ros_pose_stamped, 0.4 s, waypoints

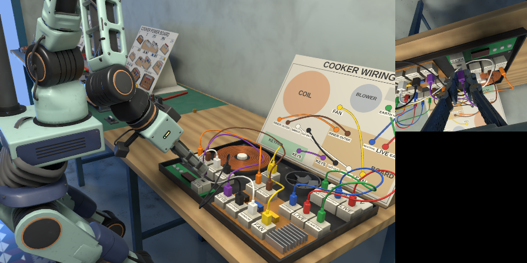R 220 -352 881, 66 -2 -75, 3 100 0, 15. Base. Camera -195 -942 1257, 53 76 -38, 82 -58 0
pose: {position: {x: 0.2197, y: -0.3525, z: 0.8808}, orientation: {x: 0.014, y: 0.937, z: -0.007, w: 0.350}}
gripper: {position: 0.0147}
base: {forward: 0.0000, left: 0.0000, turn_left: 0.000}

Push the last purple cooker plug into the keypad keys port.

pose: {position: {x: 0.2184, y: -0.3527, z: 0.8715}, orientation: {x: 0.014, y: 0.938, z: -0.004, w: 0.347}}
gripper: {position: 0.0000}
base: {forward: -0.0001, left: 0.0002, turn_left: 0.000}
